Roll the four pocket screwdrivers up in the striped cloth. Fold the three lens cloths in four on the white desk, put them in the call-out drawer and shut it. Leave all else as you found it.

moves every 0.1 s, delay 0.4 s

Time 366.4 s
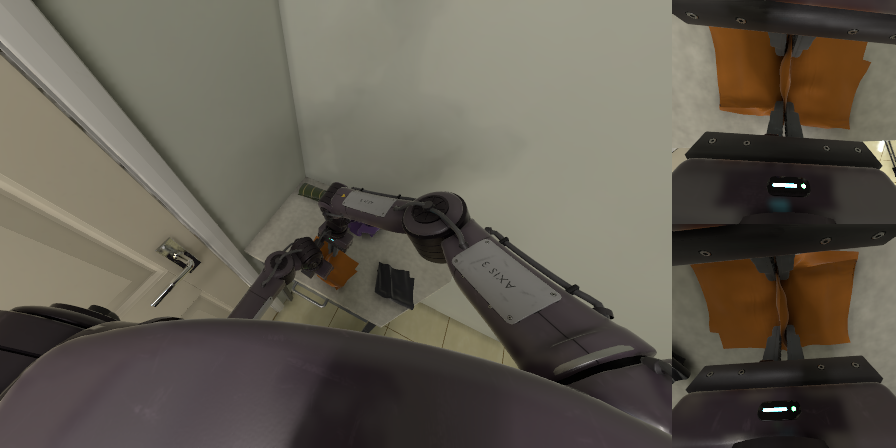C558 R498686338492599488418500557008e542575297 L487686323511598516582500442003e434622238 E509557

hold
hold
hold
hold
hold
hold
L501500499
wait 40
Le505501499
Le508501496
Le509500495
R502500498 Le509500495
R502491498 L501491499
R501480498e512491506 L501480499
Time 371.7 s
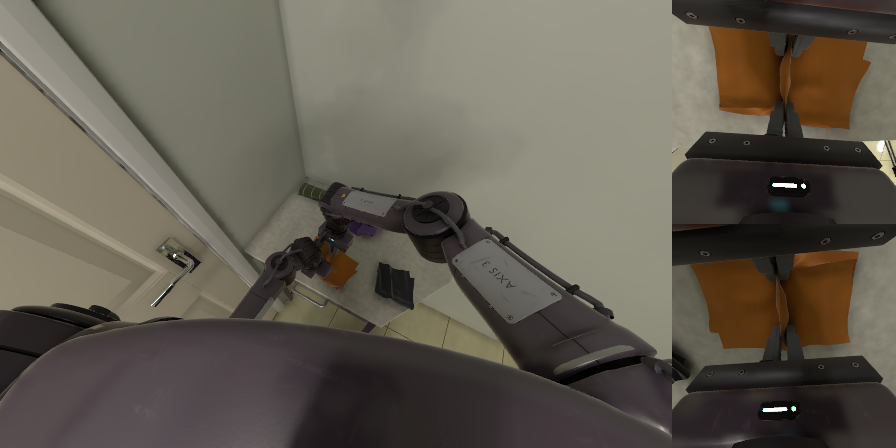C558 R498686338492599488418500557008e542575297 L487686322511598516582500442003e435622238 E509557

R501472499500500500495 L501473500
R502471498 L501472499500501501500
R508474496500506500500 L505474499500506501500
R515478494500512500500 L510477500500512500500
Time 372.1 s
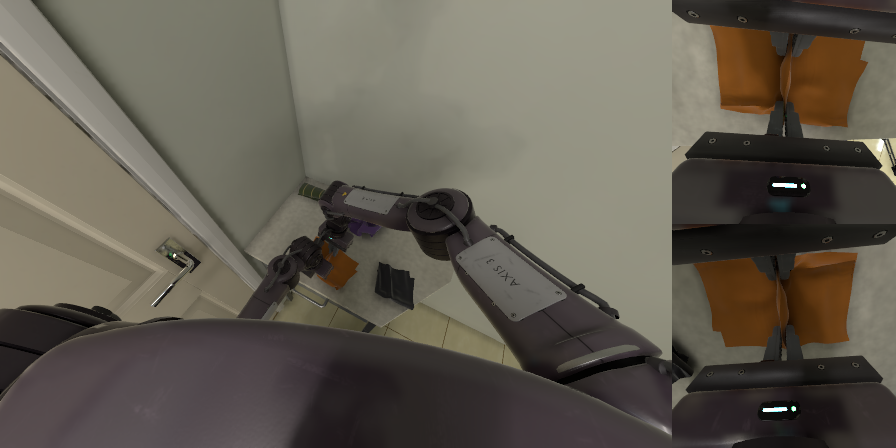C558 R498683338492599488418500557006e543574297 L487683322511598516582500442003e438622234 E509557

R520479493500515501500 L513479501500515500500
R521478493500516501500 L514479501500516500500
R520478493499516500500 L513479501500516500500
R520479493500516500500 L512479501500515500500
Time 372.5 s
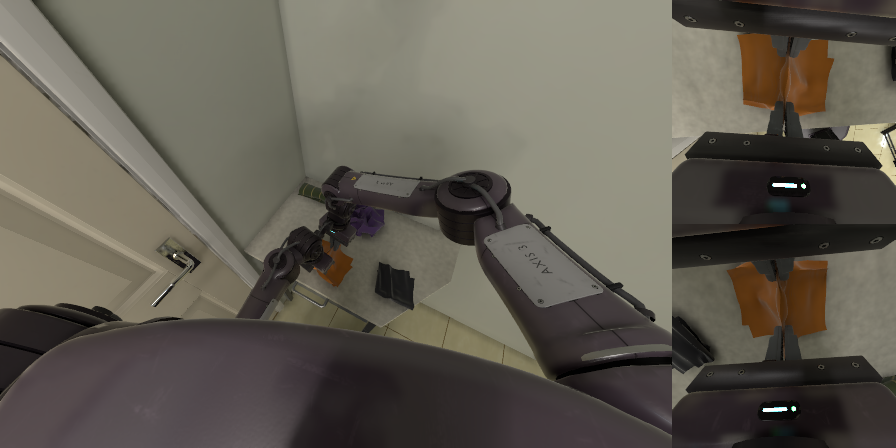C558 R500672337491599489422500562003e552567301 L489672322512598515578500437003e441622233 E509557

R521485494503515501500 L515484503503515502500
R524490496506515503500 L519489505506515503500
R524492497507515504500 L520492506508515504500
R524492497508515504500 L521492506509515503500
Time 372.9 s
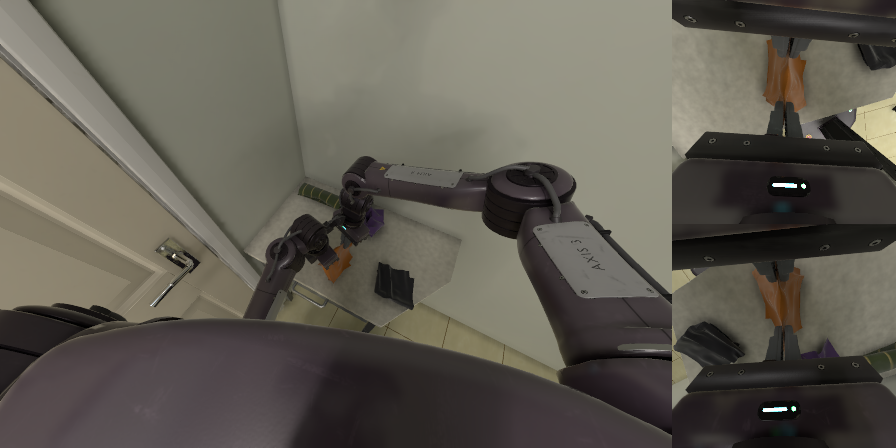C558 R509663335488599491439500579003e568563301 L494663323515598512560500420003e450622234 E509557

R524492497509515504500 L521492506509515503500
R524492497508514504500e535497479 L520492506508515503500
R516494498505510503500 L513495504505510502500
L504498501502504501500
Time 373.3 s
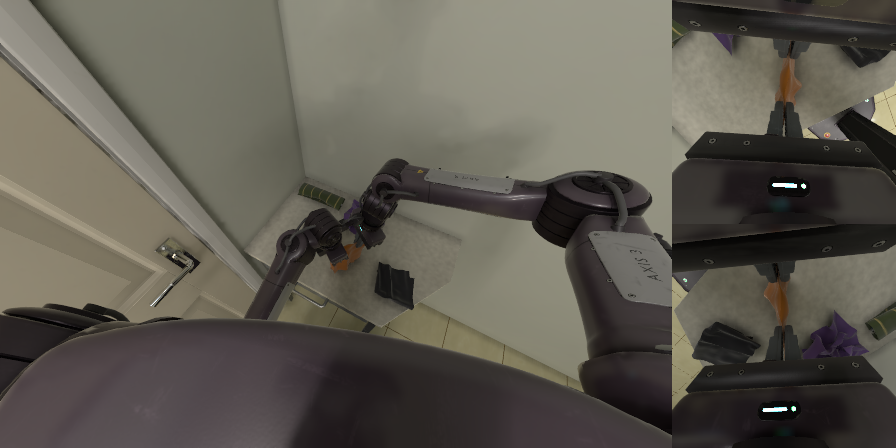C558 R519658333483598504459490591003e587562295 L502658326513598518540511409003e450623241 E509557

hold
R498500499
hold
hold
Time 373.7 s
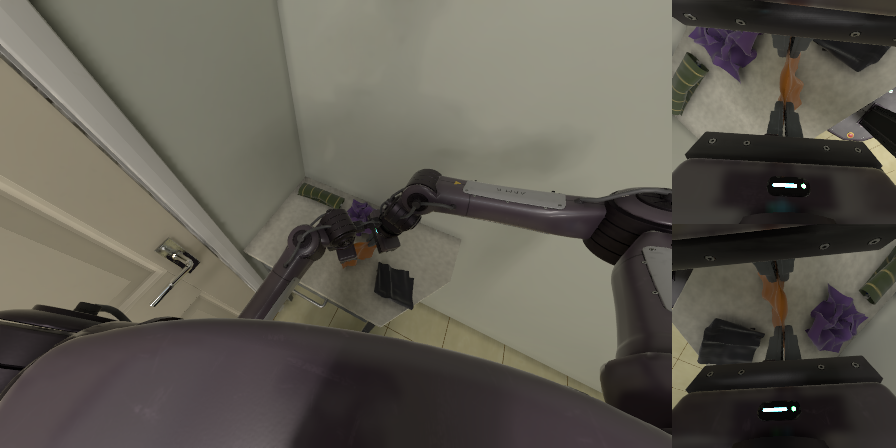C558 R527655333480597517477479595003e600561287 L509655328513596524523521405003e445623249 E509557

hold
R499500499
hold
hold
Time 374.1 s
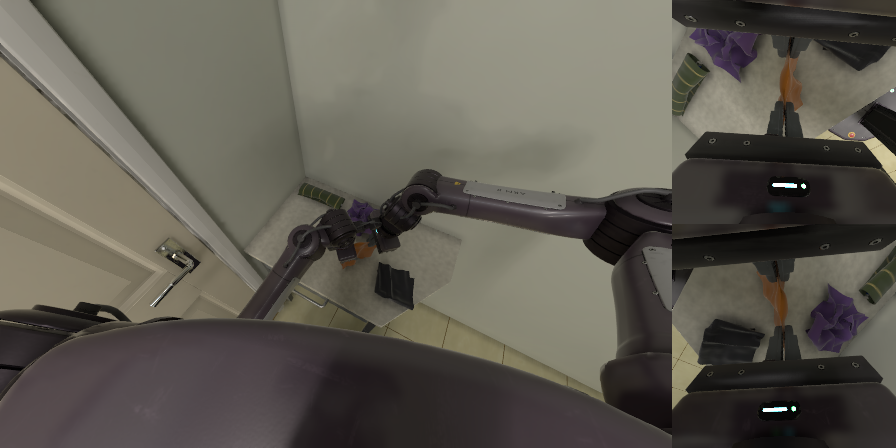C558 R527655333480597516476479595003e601561287 L509655328513596525523521405003e446623249 E509557

hold
hold
hold
hold
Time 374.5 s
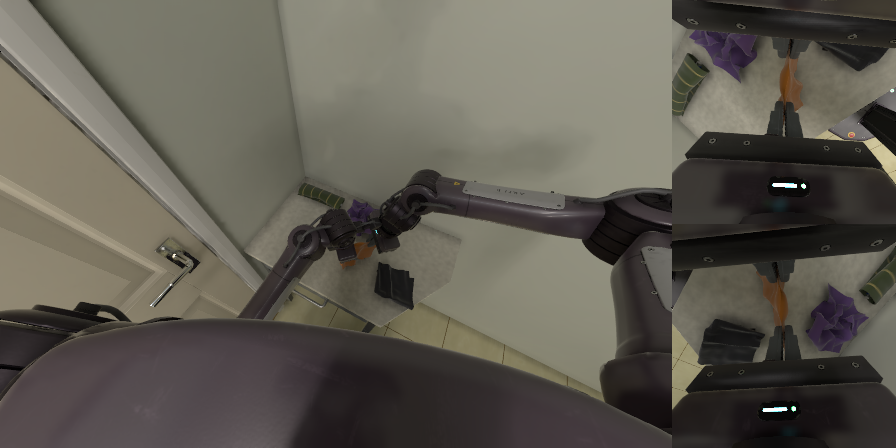C558 R527656333480597516476479595003e601561287 L509655328513596525523521405003e445623249 E509557

hold
R513498504505504500500 L513498506504504500500
R527496508509508501500 L527496513509508501500
R533495509510510502500 L532495515510510501500
R533495509511510501500 L533495515510510500500
R532495508511509501500 L532495515510510500500
R531495508510509501500 L530495515511510501500
